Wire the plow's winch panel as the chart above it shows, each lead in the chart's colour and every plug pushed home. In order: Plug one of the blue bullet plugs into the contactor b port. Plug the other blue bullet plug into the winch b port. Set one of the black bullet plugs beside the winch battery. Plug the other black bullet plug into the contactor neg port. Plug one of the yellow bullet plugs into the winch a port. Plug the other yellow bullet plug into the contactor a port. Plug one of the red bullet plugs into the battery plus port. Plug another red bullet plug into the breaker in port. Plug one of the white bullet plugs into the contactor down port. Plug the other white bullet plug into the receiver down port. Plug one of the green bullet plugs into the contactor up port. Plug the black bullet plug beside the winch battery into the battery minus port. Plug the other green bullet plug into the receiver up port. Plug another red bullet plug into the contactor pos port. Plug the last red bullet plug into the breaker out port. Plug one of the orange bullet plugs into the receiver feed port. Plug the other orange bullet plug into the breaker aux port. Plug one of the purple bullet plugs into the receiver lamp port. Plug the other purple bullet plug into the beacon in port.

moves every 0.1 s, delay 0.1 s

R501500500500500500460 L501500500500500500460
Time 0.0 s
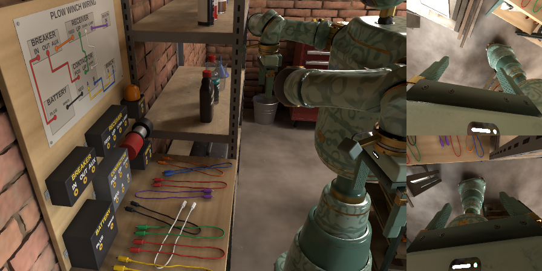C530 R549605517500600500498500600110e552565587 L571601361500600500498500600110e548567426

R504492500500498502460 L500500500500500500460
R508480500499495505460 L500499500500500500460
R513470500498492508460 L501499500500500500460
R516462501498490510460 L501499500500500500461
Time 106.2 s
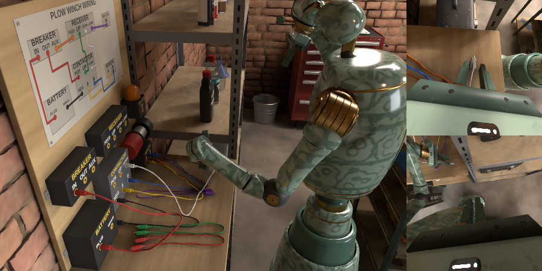C530 R573595552466594502507500600006e602558621 L505688517523577560593500464023e554670457

L505512510e508503513
L503511504e508502510
L501511501e506502506
L500510500e504501504
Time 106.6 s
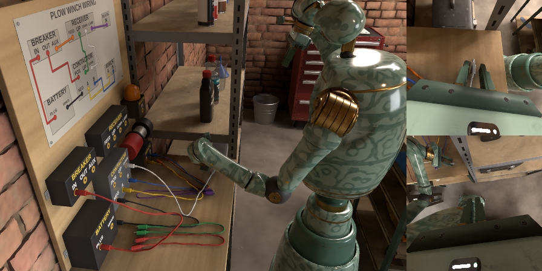C530 R573595552466594502507500600006e602558621 L507694521524576560593500463023e557671461

L500506500
hold
hold
L501500500500500500476
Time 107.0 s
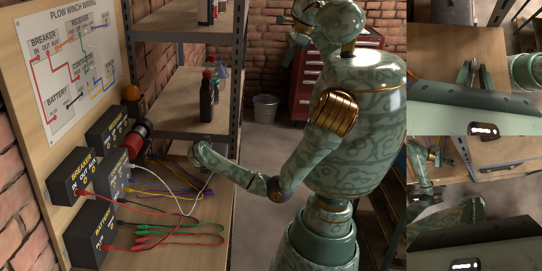C530 R573595552466594502507500600006e602558621 L506696521524576560593500463023e558672461

hold
hold
hold
L499498500
L496488498500499500500
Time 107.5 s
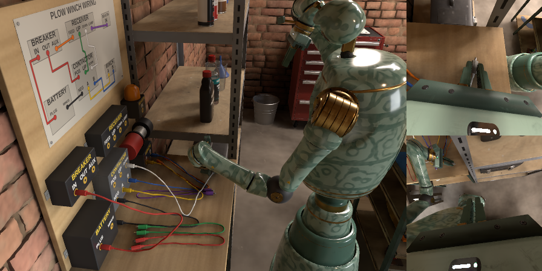C530 R573595552466594502507500600006e602558621 L507696521524576560593500463013e558672461

L493476497500497500500
L488471497500491500500
L484471498500485500500e494497499
L482470499501482500500e495498503
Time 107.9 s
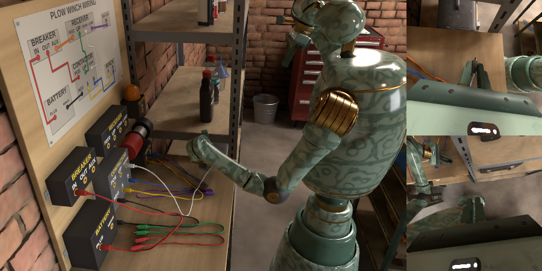C530 R573595552466594502507500600006e602558621 L502686520518577562596500472013e554670459

L481470499501481500500e494497502
L480471498500481500500e492496502
L480470497500481500500e490495503
L481471497500482500500e489494503
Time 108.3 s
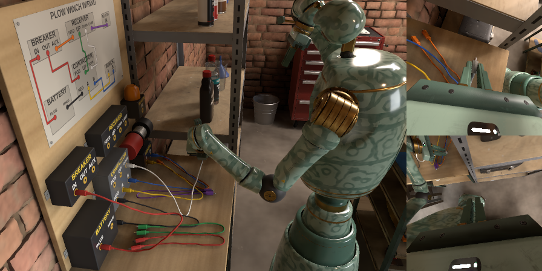C530 R573595552466594502507500600006e602558621 L494673519500576565600499501013e550668460

L481471497500482500500e489493504
L480473495500481500500e489493504
L479473492500481501500e488492504
L479475490500482501500
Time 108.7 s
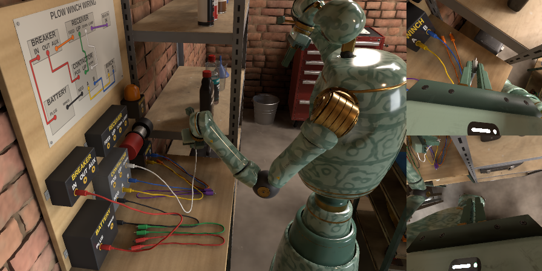C530 R573595552466594502507500600006e602558621 L483659517480577561595499532013e545665462

L478476488500481500500
L478478486500481500500
L477479485500482500500
L477480483500482500500e487490505
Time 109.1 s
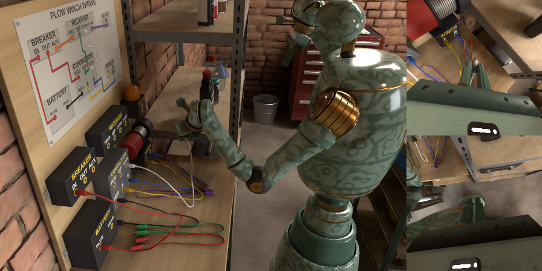C530 R573595552466594502507500600006e602558621 L473650511463577553582499558013e538660462

L477481481500482500500e488490505
L476480480500481501500e487488504
L476480480500481501500
L478481480499481500500
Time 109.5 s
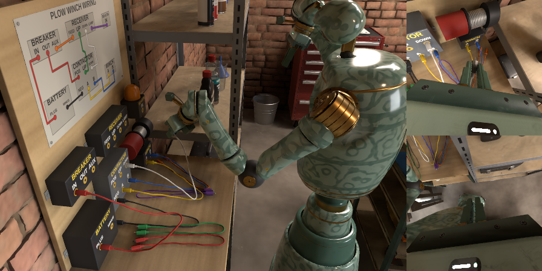C530 R573595552466594502507500600006e602558621 L462641502450577540562499579013e532655464

L478481480499481500500
L477481480500482501500
L477481480500482501500
L478481480500481500500
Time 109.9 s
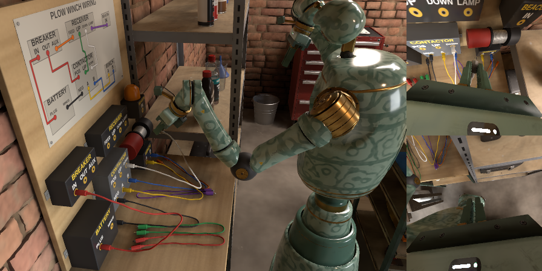C530 R573595552466594502507500600006e602558621 L453634494442577526541499591014e526648465

L478484482500482500500
L475490486500486501500
L472497491500491501500
L474504497500496500500
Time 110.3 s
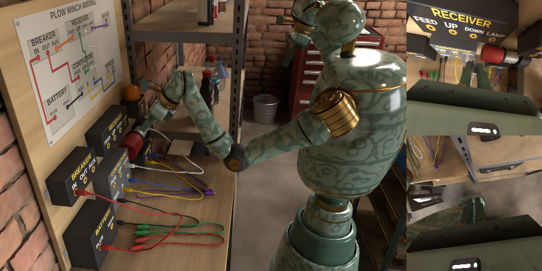C530 R573595552466594502507500600006e602558621 L442629488437577512518499598014e520640464

L478507502
L487505502500500501500
hold
L501500501
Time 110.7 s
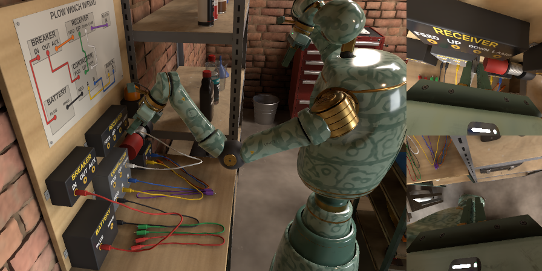C530 R573595552466594502507500600006e602558621 L434631488437577510515500599014e518637461

hold
hold
hold
hold
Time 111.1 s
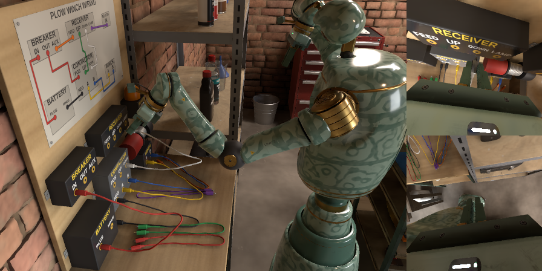C530 R573595552466594502507500600006e602558621 L434631488437577510515500599014e518637461

hold
L500500500
L495499500
L491499500
L491499501
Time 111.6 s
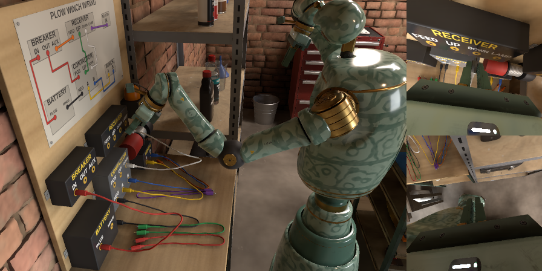C530 R573595552466594502507500600006e602558621 L432631488437577510515500599014e517636461

L492499501
L493499501
L492500501
L490500502
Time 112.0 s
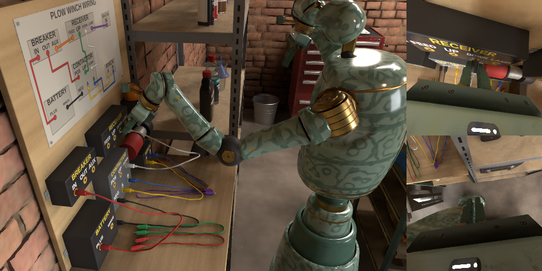C530 R574595552465594502507500600006e602558621 L430631488438578510516500599014e516633461

L488500502
L491500501
hold
hold
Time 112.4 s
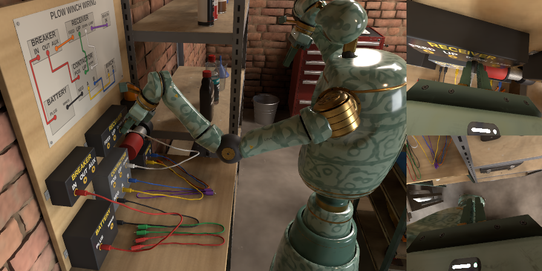C530 R574595552465594502507500600006e602558621 L429631489438578510516500599013e515632461

hold
L496500500
L500500500
L501500500
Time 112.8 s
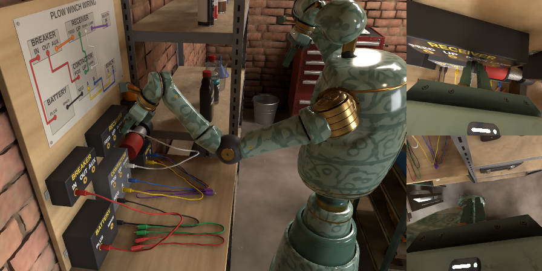C530 R573595552466594502507500600006e602558621 L429631489437577510515500599013e516633461

L501500500500500501510
hold
hold
hold
L502498500
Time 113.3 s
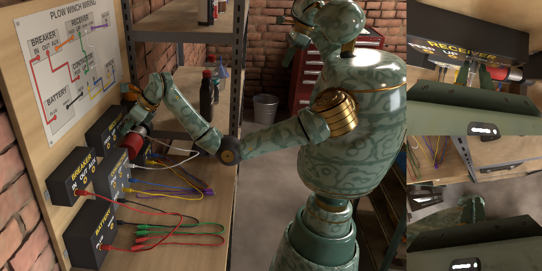C530 R573595552466594502507500600006e602558621 L429631489437577510515500599023e516634461

L510492498
L519486495500500499500
L524485488
L524488479499499499500e505509501
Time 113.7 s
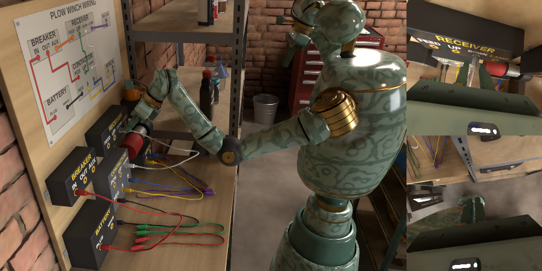C530 R573595552466594502507500600006e602558621 L436626486437577510515500599023e518636463

L520499466e506513492
L516508455500498499500e508517484
L513513449500497499500
L512515449
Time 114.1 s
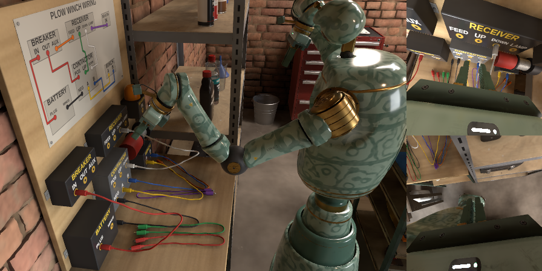C530 R573595552466594502507500600006e602558621 L443629468438578508513500599023e521643457

L511522454500498500500
L510530459500497500500
L507539467500497500500
L504545477499498500500
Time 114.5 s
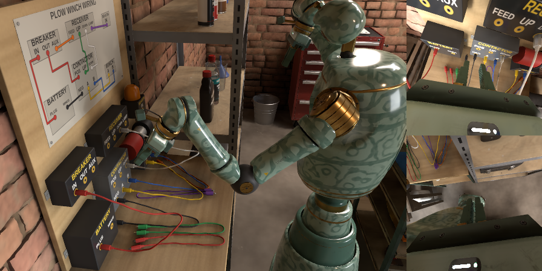C530 R573595552466594502507500600006e602558621 L447642451437577506509499600023e529653444

L502549483499498500500
L501550486500498501500
L501551488500498501500
L502549488500498500500
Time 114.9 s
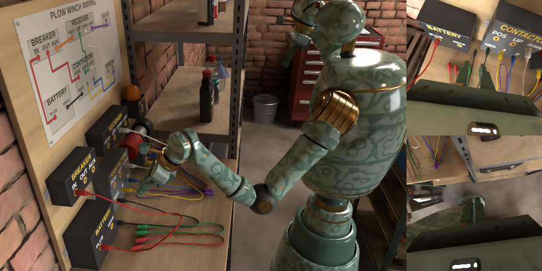C530 R573595552466594502507500600006e602558621 L447664444436577504506500600023e542662435

L502551488500498500500
L501548489500498501500
L501540491500498501500
L501528494
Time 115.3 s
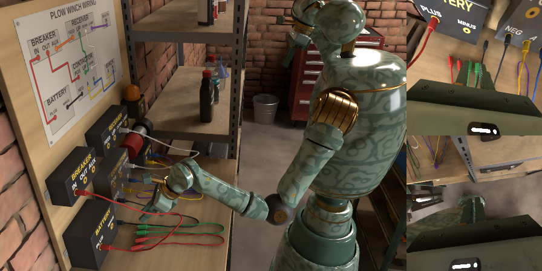C530 R573595552466594502507500600006e602558621 L448685439436577502503500600023e551666430

L501515497
L501504499
hold
hold
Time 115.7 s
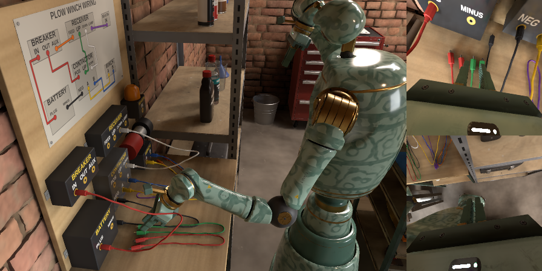C530 R573595552466594502507500600006e602558621 L448689438436577502503500600023e553666430

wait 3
L500499501
hold
L500499500
hold
hold
L495506499501495500494
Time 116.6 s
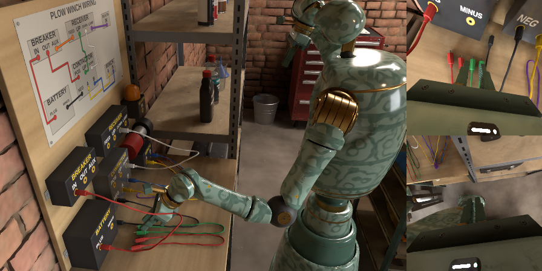C530 R573595552466594502507500600006e602558621 L448689438436577501502500600022e552666430

L491512497501491500500
L493513498500493500500
L497510499
L499510499500499500500
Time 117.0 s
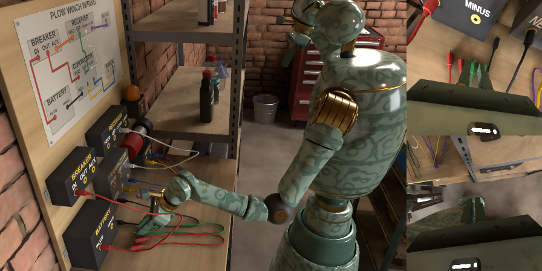C530 R573595552466594502507500600006e602558621 L445694437436577496494500600017e551666433

L500510500
L501506500
hold
hold
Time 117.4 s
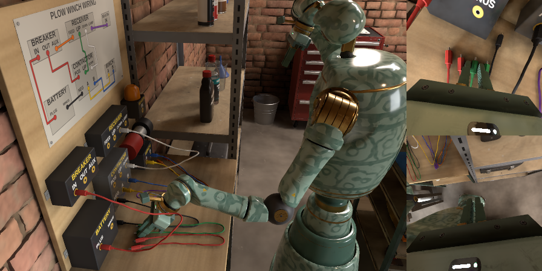C530 R573595552466594502507500600006e602558621 L445696437436577496493500600017e551667433

L500500500500500500482
hold
hold
hold
L501498500
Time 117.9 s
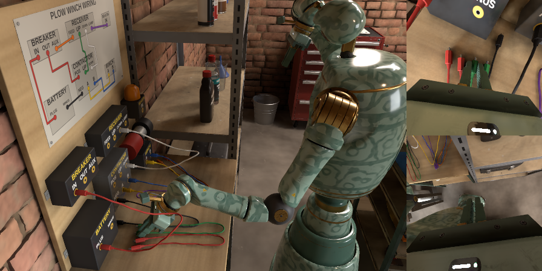C530 R573595552466594502507500600006e602558621 L445696437436577496493500600013e551667433

L503488501
L504477503
L504466509500503500500
L504459515500505500500
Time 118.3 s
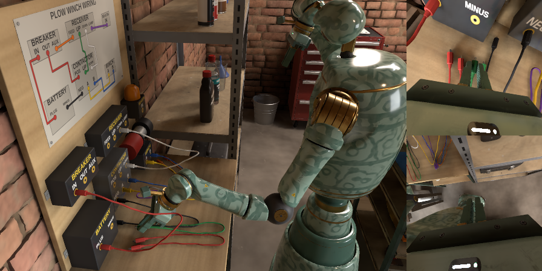C530 R573595552466594502507500600006e602558621 L446687439436577497495500600013e550666434

L502456522500506500500
L499459528500507500500
L496466536500507500500
L495474541500507500500
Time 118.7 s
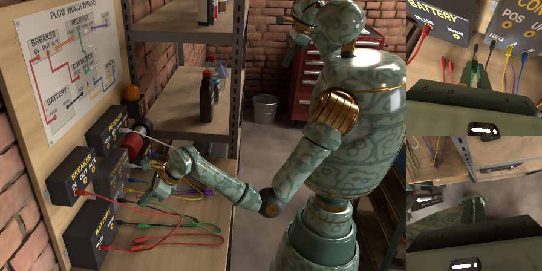C530 R573595552466594502507500600006e602558621 L446669454436577504506500600013e543664440

L493478544500507500500
L491482543500506500500
L485491533500505500500
L479499522
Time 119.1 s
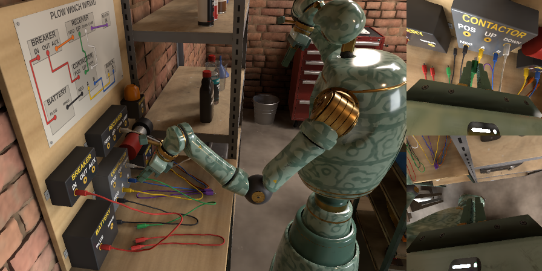C530 R573595552466594502507500600006e602558621 L442663469437577509514500599013e536659450

L478505511
L480508504
L488505501
hold
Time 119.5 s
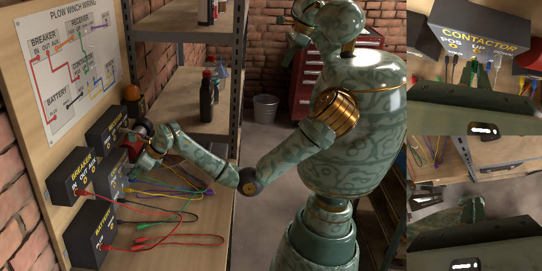C530 R573595552466594502507500600006e602558621 L433666473437577510515500599013e531655451

hold
hold
L500500499
hold
L500500499
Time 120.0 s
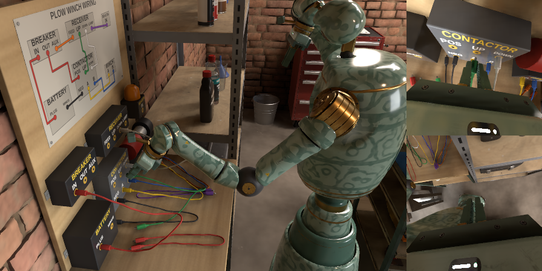C530 R573595552466594502507500600006e602558621 L433666473437577510515500599013e531655451

hold
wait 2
L496500501
L492500501500501500500
L491500501
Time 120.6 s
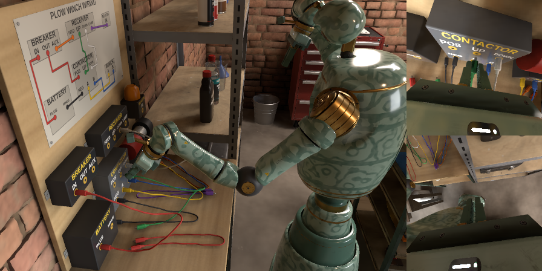C530 R573595552466594502507500600006e602558621 L432666473437577510516500599013e530654451

L492499501
L493499501
L491500501
L489500501
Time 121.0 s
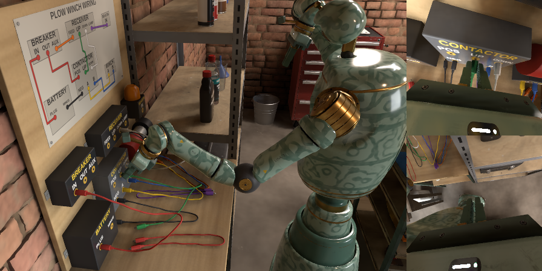C530 R574595552465594502507500600006e602558621 L429666473438578510516500599013e528651451

L488500501
L490500501
hold
hold
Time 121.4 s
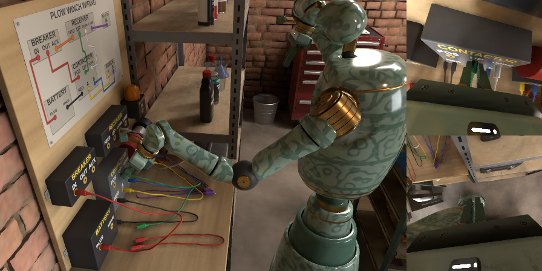C530 R574595552465594502507500600006e602558621 L428666474438578510516500599013e526650452

L497500500
L501500499
hold
L501500500501500501510
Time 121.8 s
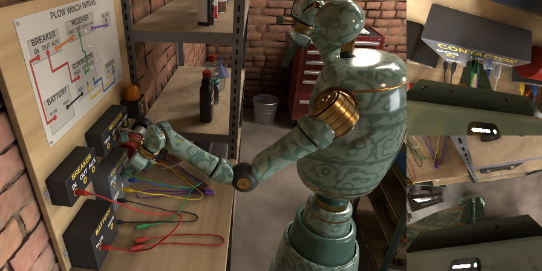C530 R573595552466594502507500600006e602558621 L428666474437577510516500599013e527651451

hold
hold
hold
L502498499
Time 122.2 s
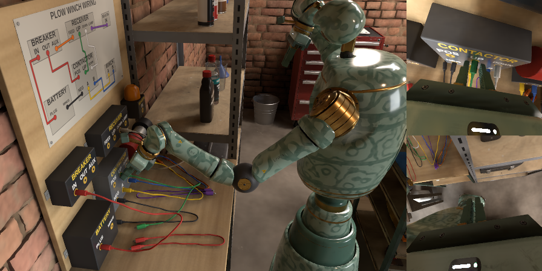C530 R573595552466594502507500600006e602558621 L428666474437577511516499599023e528652451

L509492498
L517487496499500499500
L521487492499500498500
L522490486
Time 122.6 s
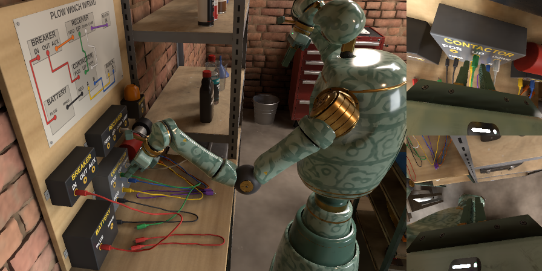C530 R573595552466594502507500600006e602558621 L434662471438578510516500599023e530654451

L518498473500498499500
L513507461500497500500
L507515457500496500500
L502521459500495500500
